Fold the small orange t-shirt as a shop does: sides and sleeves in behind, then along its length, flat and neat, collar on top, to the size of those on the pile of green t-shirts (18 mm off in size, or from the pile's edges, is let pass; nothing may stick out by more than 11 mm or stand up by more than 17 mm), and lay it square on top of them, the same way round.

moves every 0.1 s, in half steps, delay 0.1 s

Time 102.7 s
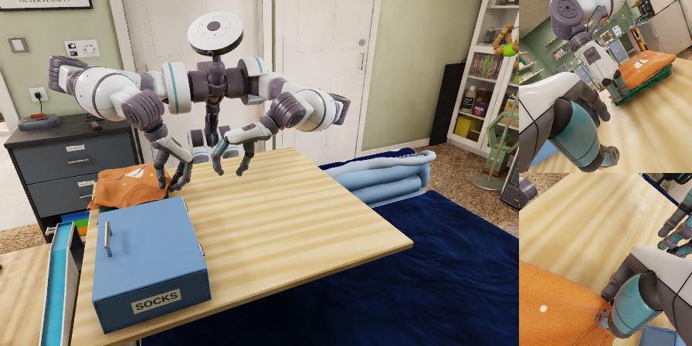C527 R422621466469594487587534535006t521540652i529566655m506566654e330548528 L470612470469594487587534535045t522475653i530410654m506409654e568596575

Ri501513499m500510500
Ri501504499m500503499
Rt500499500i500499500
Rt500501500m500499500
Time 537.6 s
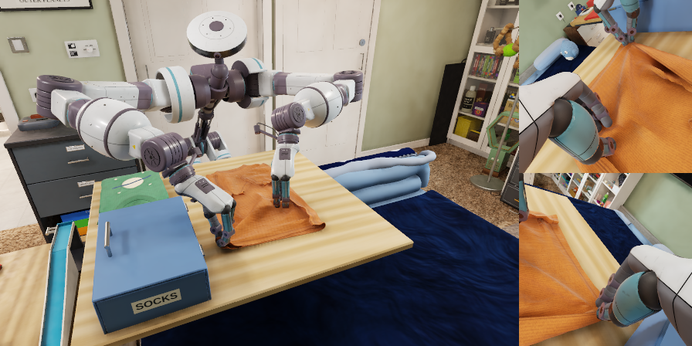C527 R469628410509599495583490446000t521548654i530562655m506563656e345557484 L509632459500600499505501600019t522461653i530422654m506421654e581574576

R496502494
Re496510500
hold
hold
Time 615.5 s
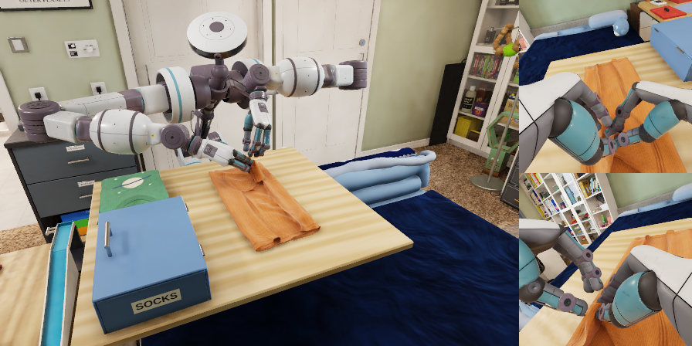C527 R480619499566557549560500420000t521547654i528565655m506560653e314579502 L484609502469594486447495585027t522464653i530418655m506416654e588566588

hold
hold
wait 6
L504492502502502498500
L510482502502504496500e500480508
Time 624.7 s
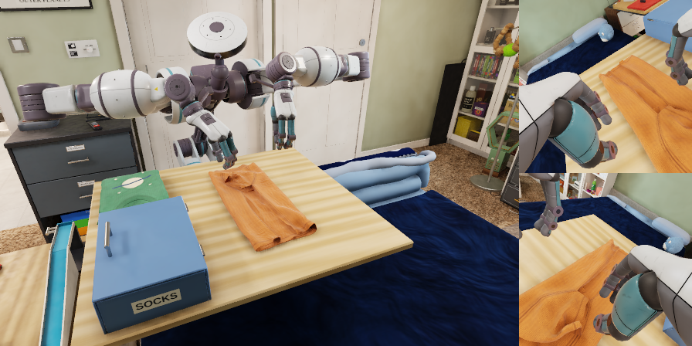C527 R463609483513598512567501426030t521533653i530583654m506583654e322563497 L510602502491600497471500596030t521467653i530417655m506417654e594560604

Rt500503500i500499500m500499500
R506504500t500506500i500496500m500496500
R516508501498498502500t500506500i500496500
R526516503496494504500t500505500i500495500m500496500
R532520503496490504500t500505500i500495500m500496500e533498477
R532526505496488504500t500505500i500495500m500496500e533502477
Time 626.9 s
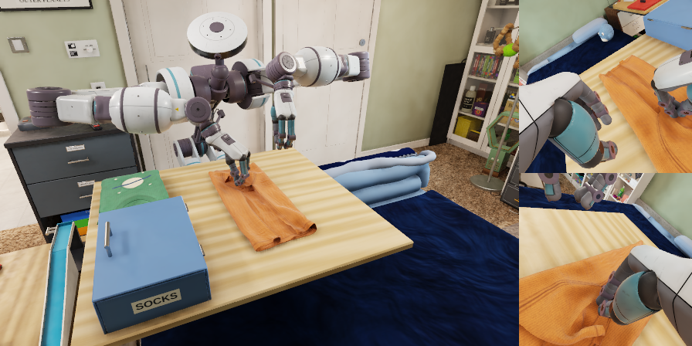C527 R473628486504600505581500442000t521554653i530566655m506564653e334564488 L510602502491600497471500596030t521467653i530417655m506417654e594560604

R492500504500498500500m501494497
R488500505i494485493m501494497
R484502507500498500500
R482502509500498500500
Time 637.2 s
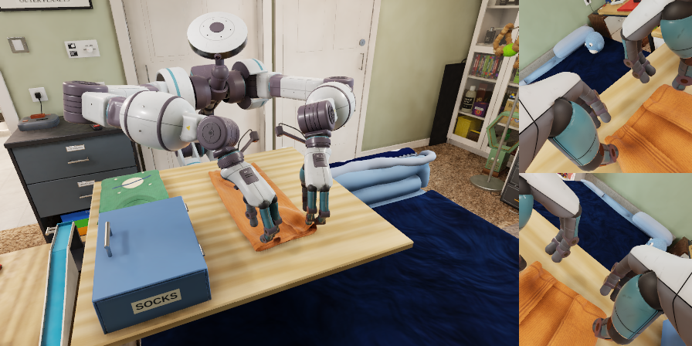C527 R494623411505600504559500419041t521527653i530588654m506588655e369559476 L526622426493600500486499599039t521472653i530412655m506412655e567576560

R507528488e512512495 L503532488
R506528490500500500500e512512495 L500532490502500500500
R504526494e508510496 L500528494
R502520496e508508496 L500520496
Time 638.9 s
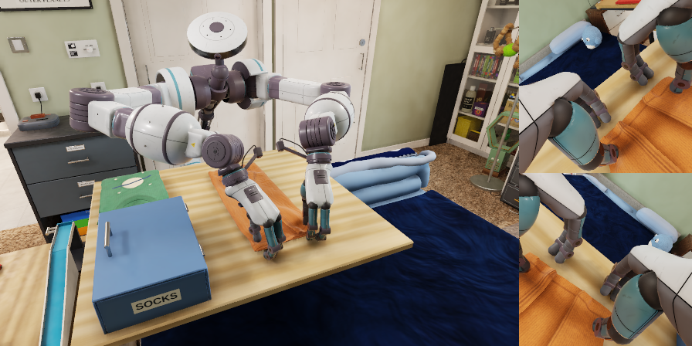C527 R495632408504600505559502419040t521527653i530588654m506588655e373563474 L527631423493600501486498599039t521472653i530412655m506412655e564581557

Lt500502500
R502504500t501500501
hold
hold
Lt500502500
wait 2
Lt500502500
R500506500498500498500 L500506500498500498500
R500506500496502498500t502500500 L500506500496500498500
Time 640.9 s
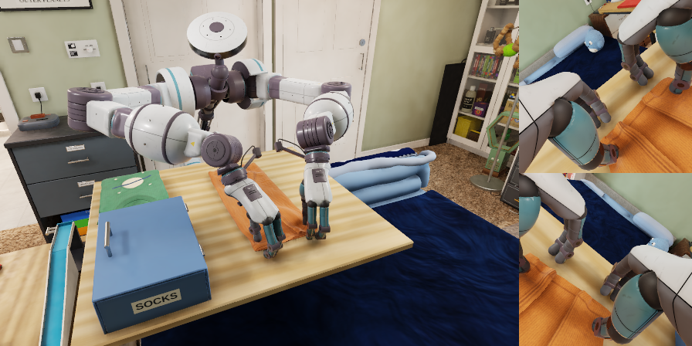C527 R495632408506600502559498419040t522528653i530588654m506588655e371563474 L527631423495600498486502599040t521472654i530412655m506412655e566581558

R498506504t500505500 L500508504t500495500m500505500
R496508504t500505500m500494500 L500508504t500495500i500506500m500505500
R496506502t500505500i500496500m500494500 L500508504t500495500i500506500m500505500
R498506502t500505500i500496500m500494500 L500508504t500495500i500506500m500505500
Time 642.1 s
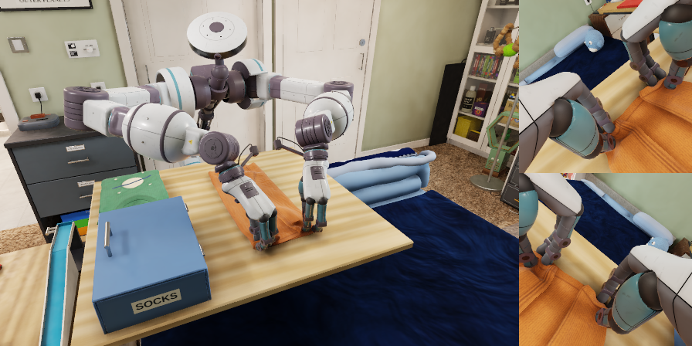C527 R493632411506600502559498419007t521542654i530572655m506567655e368563475 L526631426495600497486502599004t522456654i530433656m506430655e568581561

R498506502t500506499i500492499m500494499 L500506502t499493499m500505500
Rt500506499i500493499 Lt499498499m500505500
R498506498t500501500i500494499 L500508500t499496499i499504499
Rt501512497i499492497m500494497 Lt500484495i499510496m500504497
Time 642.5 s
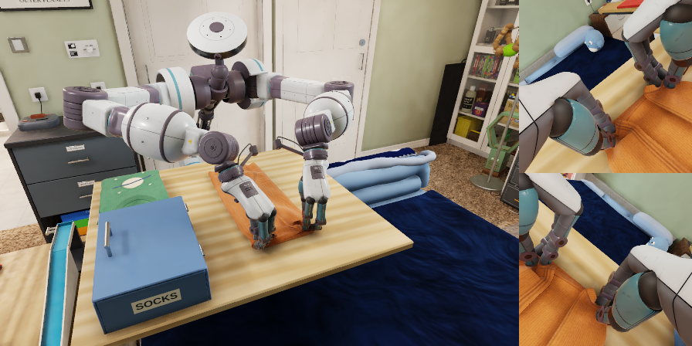C527 R493632412506600501559498419000t521544654i530565655m506563656e367563475 L526631427495600497486502599000t522455654i530435656m506435655e569581561

Rt503523492i499486494m501491495 Lt502474491i499517493m501507496
Rt504531488i499481491m501488494 Lt503466486i499522490m501508495
Li498521491
Rt503529488m501489494 Lt504468487
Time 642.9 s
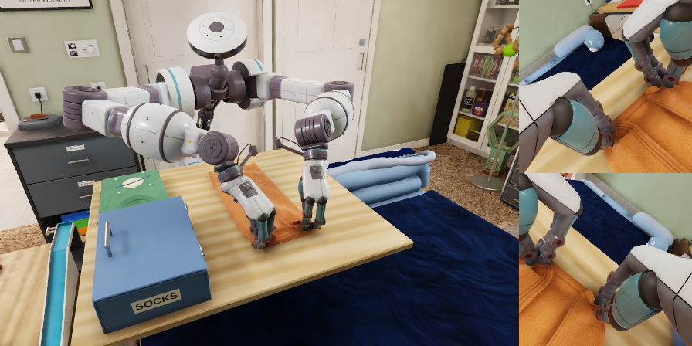C527 R493632412506600501558498419000t522547653i535562654m506562655e367563475 L526631427495600497486502599000t520452654i529436655m506438653e569581561

Ri492486493
Ri492487494
Ri494485493
Ri499482492
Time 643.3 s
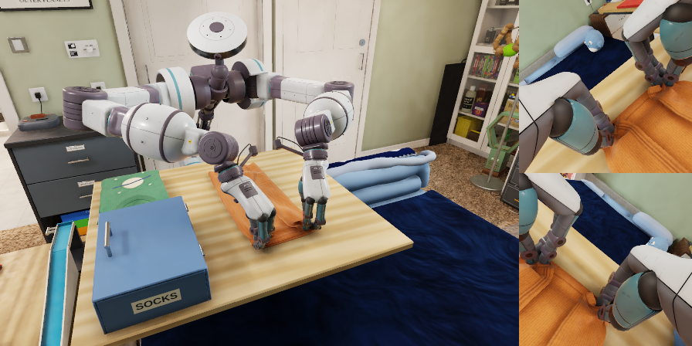C527 R493632412506600501558498419000t520548653i530562654m506562655e367563475 L526631427495600497486502599000t520451654i529435655m506438653e569581561

hold
R500500500 L500502500
R500496502 L500496502
R498488504500500498500 L498490504498502500500
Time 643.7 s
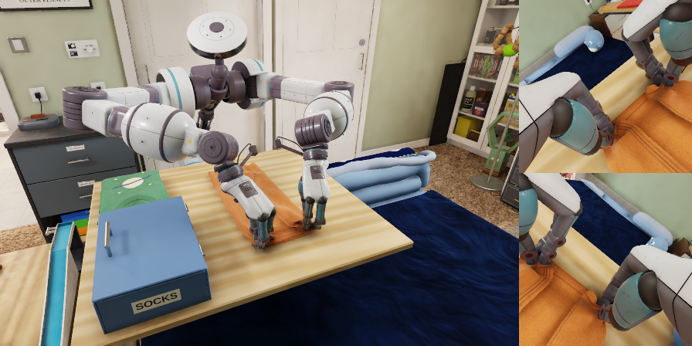C527 R493632412506600501558498419000t520548653i526564654m506562655e367563475 L526631427495600497486502599000t520451654i529435655m506438653e569581561

R498482504 L498484506
R498478506498500498500 L498478506498500500500
R498478506498500498500 L498478506498500500500
R498478506 L498480506498500500500
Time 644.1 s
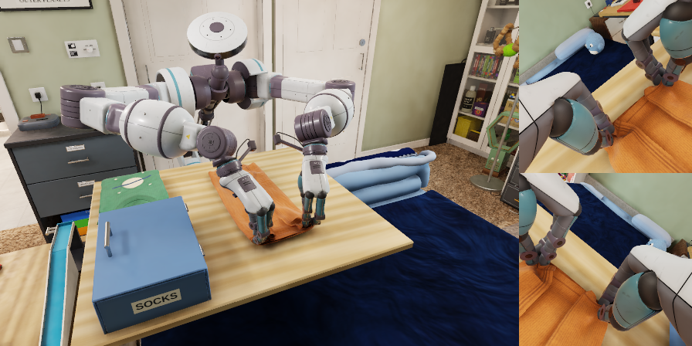C527 R492628413507600501558496419000t520548653i526564655m506562655e366561476 L526627428495600496486503599000t520451654i529435655m506438653e570580562

R498478504500500498500 L498480506498500500500
R500482504 L498482504
R498486504 L498486504498500502500
L498492502
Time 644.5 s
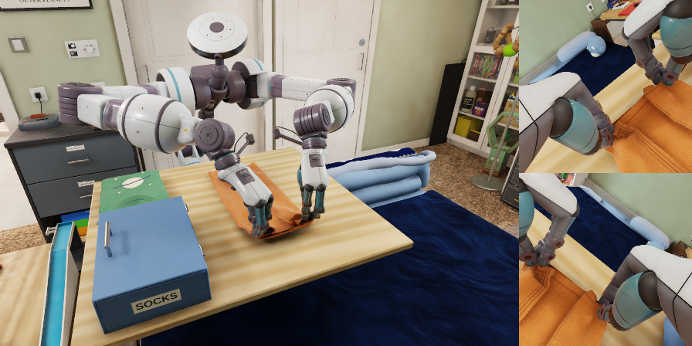C527 R492624414508600500558495419000t520548653i526564655m506562655e364560477 L525624429495600494487505599000t520451654i529435655m506438653e571578563

R500498500
hold
hold
hold
hold
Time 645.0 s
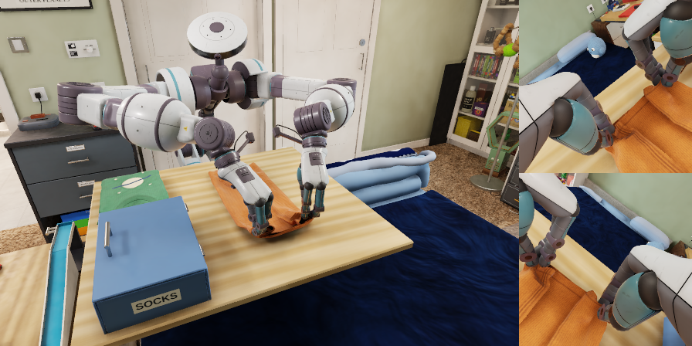C527 R492623414508600500558496419000t520548653i526564655m506562655e364559477 L525623429494600494486505599000t520451654i529435655m506438653e571578564

hold
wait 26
R498492504498500498500 L498492504498500500500
R496482508496500496500 L498482508496500498500e506486506
R489470516494500496500 L493470516494500498500e511478515
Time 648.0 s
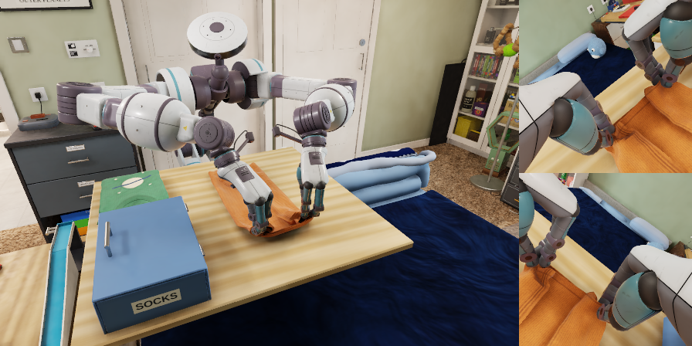C527 R492622414509600500558494419000t521548653i525564655m506561655e363559477 L525622430494600493487506599000t520451654i529435655m506438653e572578564

R487460525492500496500 L491462522492498500500
R485458529490502494500e465494512 L487460527490498500500
R485460531490502494500e457502514 L487462529490498500500
R482466533490502494500 L487466531490498498500
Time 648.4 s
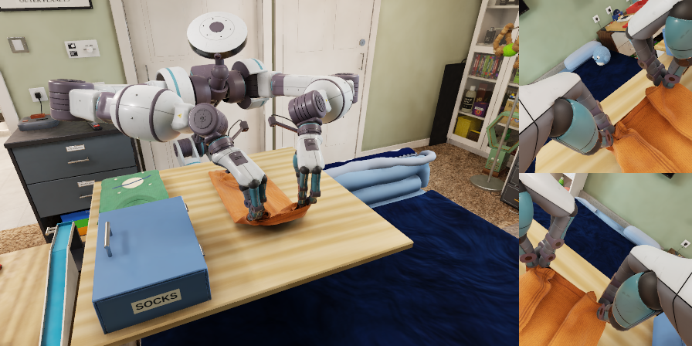C527 R489614419513599493557487419000t521548653i525565655m506561655e357558479 L523614434495599486486513598000t520451654i529435655m506438653e575574568

R482470535490502494500 L483472531490498498500
R480474539492502494500 L482474535490498500500
R480478541492502494500 L482476537490498500500
R478480543492502494500 L482480541490498498500e519492527
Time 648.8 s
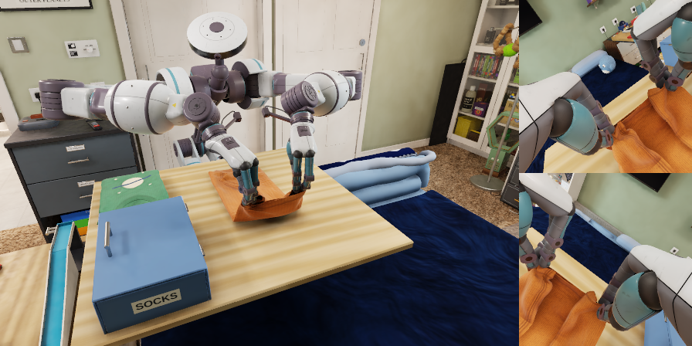C527 R485608427518597486555479419000t521548653i525565655m506561655e349558482 L519608441497598479484521597000t520451654i529435655m506438653e579572574

R478482545492502496500 L478482543490498498500e519488529
R476486547492502496500 L478486543490498500500
R478488545492502496500 L478488541492498500500
R482494535494502496500 L484496533494498500500
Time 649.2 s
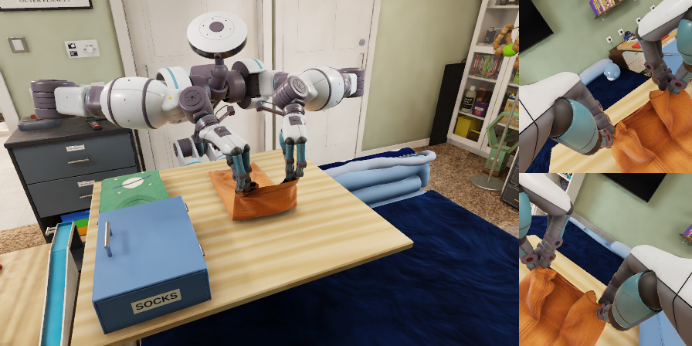C527 R481604436521596480553471420000t521548653i525564655m506561655e341558486 L515604449498596471483529594000t520451654i529435655m506438653e583571580

R489496524 L489496524
R493500512
L498500502500500500500
hold
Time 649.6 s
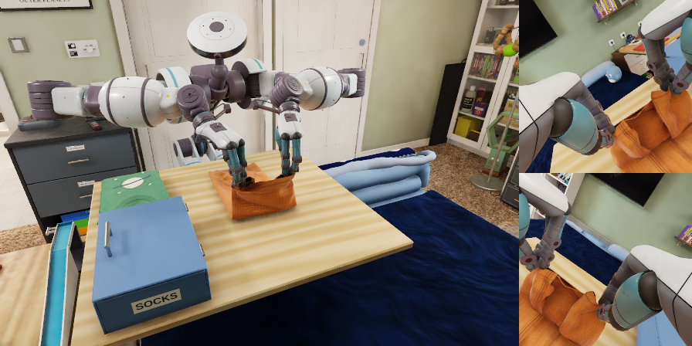C527 R478603441523595478552469420000t521548653i525565655m506561655e336559488 L513604454499595469482531593000t520451654i529435655m506438653e585572582

hold
hold
hold
B493501500
B480504500
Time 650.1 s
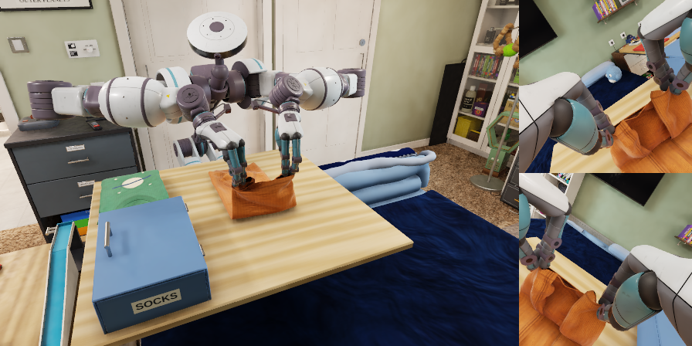C527 R479604441523595478552469420000t521548653i525565655m506560654e336559488 L513604454499595468482531593000t520451654i529435655m506438653e585572582

B465506500
B453509500
B444510500
B440511499
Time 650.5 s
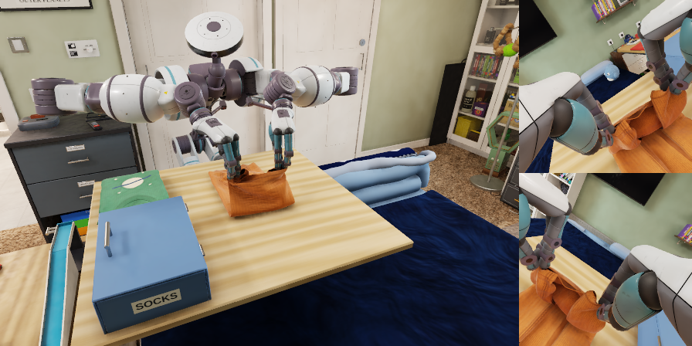C527 R473604455523595478552469420000t521548653i525565655m506560654e332559500 L507604468499595469482531594000t520451654i529435655m506438653e580572594

B442510499
B448509500
B457508500
R502504496500500500500 B470506500
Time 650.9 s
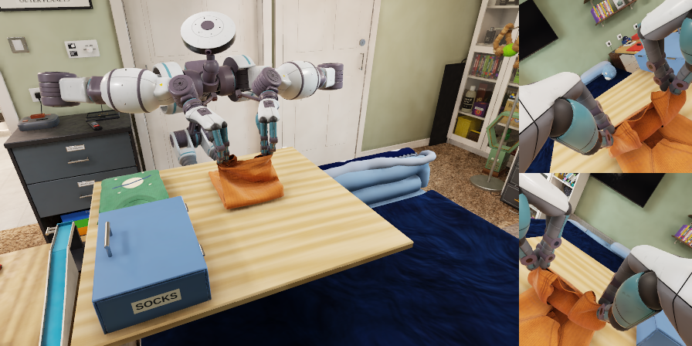C527 R463603478523595478552469420000t521548653i525565655m506560654e322559523 L497603491499595468482531593000t520451654i529435655m506438653e571572617

B485503500
hold
hold
hold
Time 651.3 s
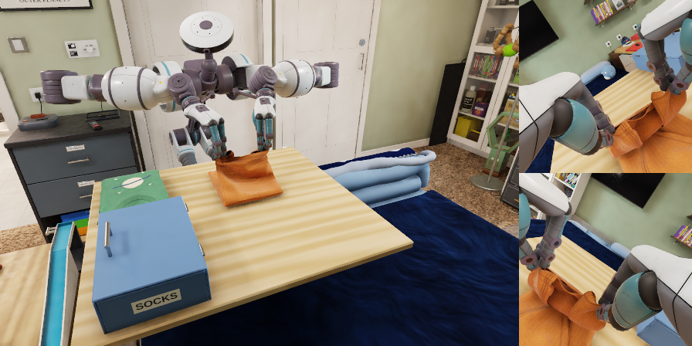C527 R461603483523595477551468420000t521548653i525565655m506560654e319559531 L496603496499595468482531593000t520451654i529435655m506438653e568572625

hold
hold
hold
hold
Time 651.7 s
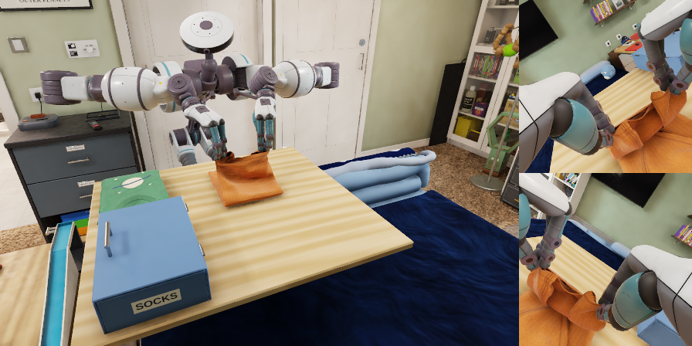C527 R461603483523595477552469420000t521548653i525565655m506560654e319559531 L496603496499595468482531593000t520451654i529435655m506438653e568572625

hold
L500500500
hold
hold
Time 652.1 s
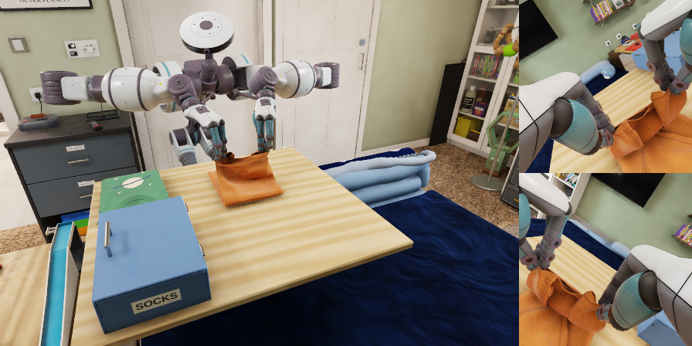C527 R461604483523595478552469420000t521548653i525565655m506560654e319559531 L496604496499595468482531593000t520451654i529435655m506438653e568572625

hold
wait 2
R498502506498500500500 L498502506498500500500
R493504512496500498500 L495504514496500500500
R489508522494500496500 L491508524494498498500
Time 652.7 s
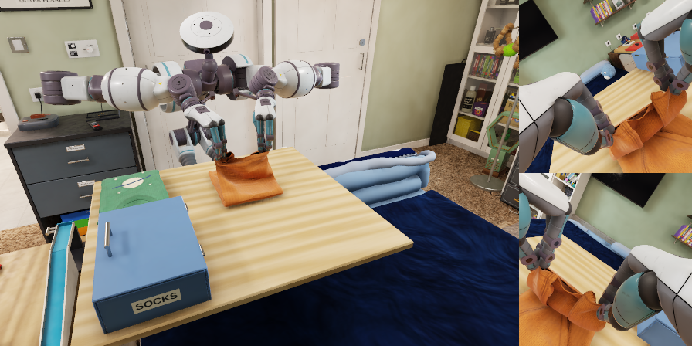C527 R461604483523595477552468420000t521548653i525565655m506560654e319559531 L495604496499595468482531593000t520451654i529435655m506438653e568572625

R487510529492502494500 L487510529490498498500
R484514535492502494500 L482514535488498497500
R484516537490502494500 L484516537488498497500e511516519
R484518535490500494500 L484518537488500497500
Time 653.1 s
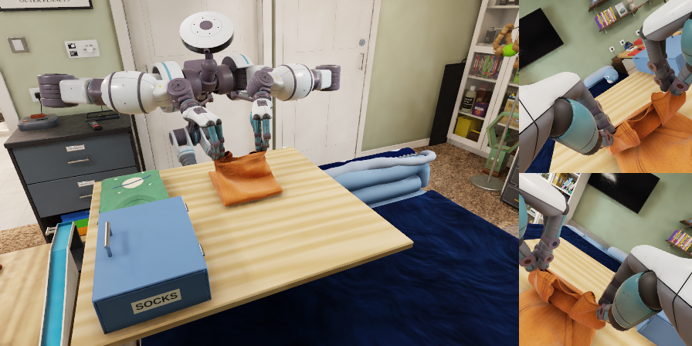C527 R459606489526592472549462422000t521548653i525565655m506560654e315562533 L493606502501592462482538591000t520451654i529435655m506438653e570576628

R484520535490500494500 L484520535488500497500
R484524533490502494500 L484524535490498498500
R487522531488502493500 L486522533488498497500
R487524531488502493500e484530507 L487524531488498497500e507526512
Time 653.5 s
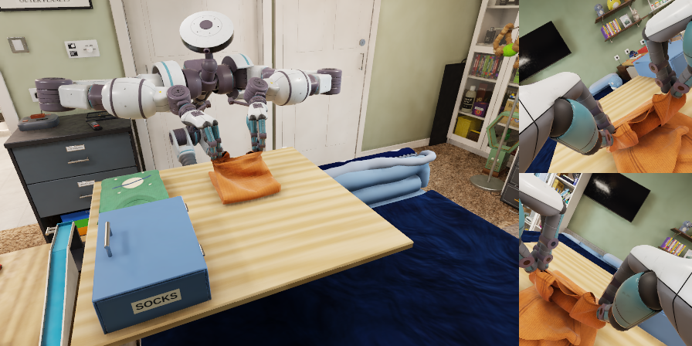C527 R455610496530589465547454424000t521548653i525565655m506560654e310566535 L490609509503589454482546587000t519451654i529435655m506438653e573581632

R487526531490502494500 L487526531488498497500e507526512
R487528529490500494500 L487528529488500497500e505532512
R489528528488500493500 L487530529488500497500e505536512
R489530528490502494500 L489532528488498497500e504538510
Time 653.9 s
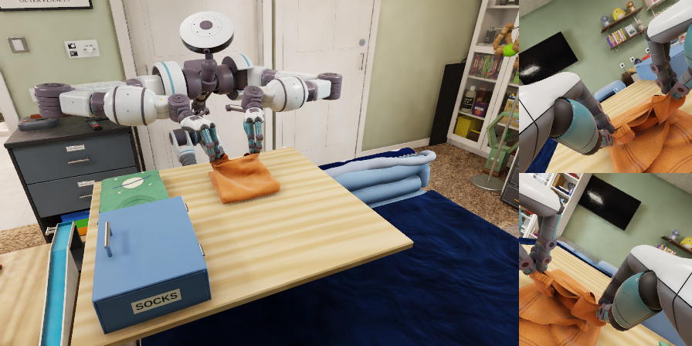C527 R453615502534584458544446428000t521548653i525565655m506560654e306572537 L487614516505584446482554582000t519451654i529435655m506438653e574587635

R491528524490502496500 L491528524488498497500
R493522516492500498500 L493522516492498498500
R495518512496500498500 L496516510496500498500
L498508506498500500500
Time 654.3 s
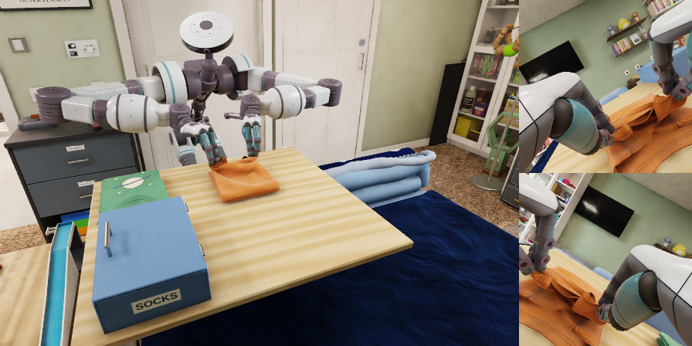C527 R451620507537579451541439432000t521548653i525565655m506560654e305576537 L485620520507579439482561577000t519451653i529435655m506438653e575595637

hold
L500500500
hold
hold
hold
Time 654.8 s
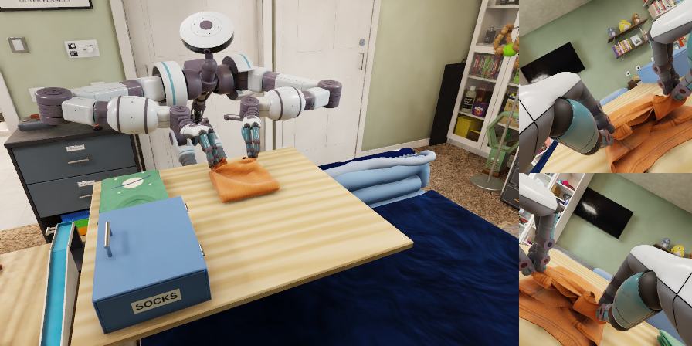C527 R451621507537579451540439432000t521548653i525565655m506560654e305577537 L485621521507579439482562577000t519451653i529435655m506438653e575596637

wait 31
R500500498 L500500498
R502500496 L502502496 B498500500
R502500494 L502502494 B497501500
R502500492 L502500492 B495501500
R504500490 L504498490 B494501500
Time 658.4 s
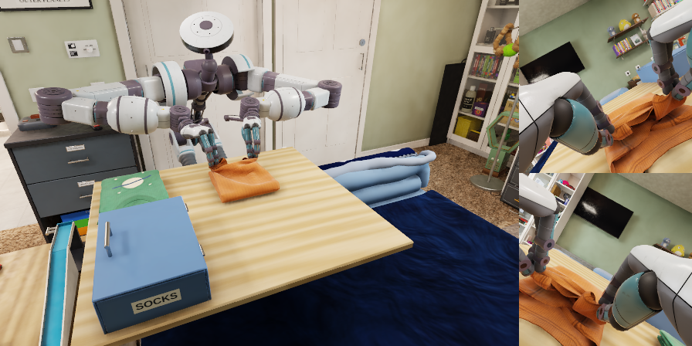C527 R451621507537579451540439432000t521548653i525565655m506560654e305577538 L485621521507579439482561577000t519451654i529435655m506438653e574596637

R505500488 L505500488 B493501500
R505500484 L505498484e500492496 B492501500
R507500482 L507500482 B491502500
R509498480 L509498480 B489502500
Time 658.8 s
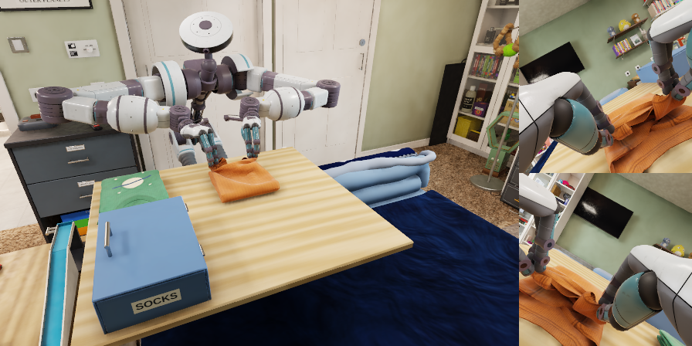C527 R451621507537579451540439432000t521548653i525565655m506560654e305576540 L485621521507579439482561577000t519451654i529435655m506438653e573596639

R509498480 L509500480 B488502500
R509498478 L511498478 B487502500
R509500474 L511500474 B487502500
R511500474 L511500472e496494492 B486502500
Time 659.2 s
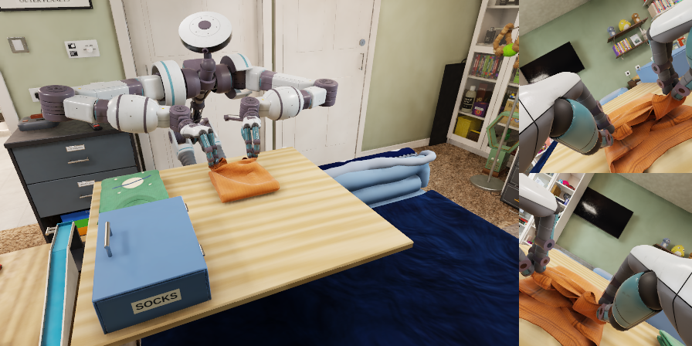C527 R451621507537579451540439432000t521548653i525565655m506560654e305576543 L485621521507579439482561577000t519451654i529435655m506438653e571595643

R511500472 L511500472e496492492 B485503500
R511500472 L511498472e496494492 B484503500
R511498470 L511498472 B484503500
R511500470 L511500470 B484503500
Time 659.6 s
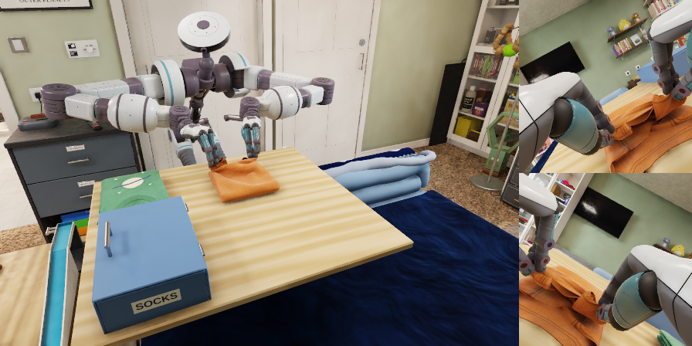C527 R451621507537579451540439432000t521548653i525565655m506560654e305575548 L485621521507579439482561577000t519451654i529435655m506438653e567594647

R511500468 L511500468 B483503500
R513500469 L513502469 B483503500
R511498468 L513500469e494494490 B483503500
R511498468 L513498469 B483503500
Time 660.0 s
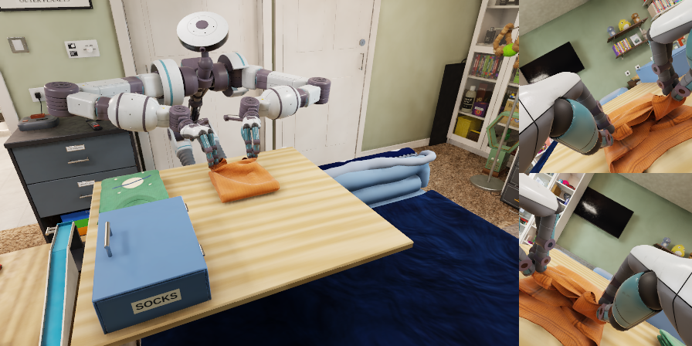C527 R451621507537579451540439432000t521548653i525565655m506560654e305574553 L485621521507579439482561577000t519451654i529435655m506438653e564595651

R511500468e512502493 L511498468 B483503500
R511502468e510506492 L511502470 B483502500
R513500471 L511500470 B483502500
R511498470 L513498471 B484503500
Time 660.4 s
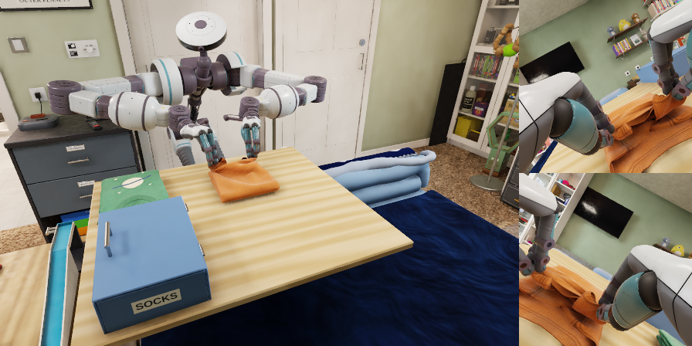C527 R450621507537579451540439432000t521548653i525565655m506560654e304574558 L484621521507579439482561577000t519451654i529435655m506438653e559594656

R511500472 L511500472 B484503500
R511500472 L513500473e494496490 B485503500
R511500474 L511500472e494494490 B486502501
R509500474 L509500474e494496490 B487502500
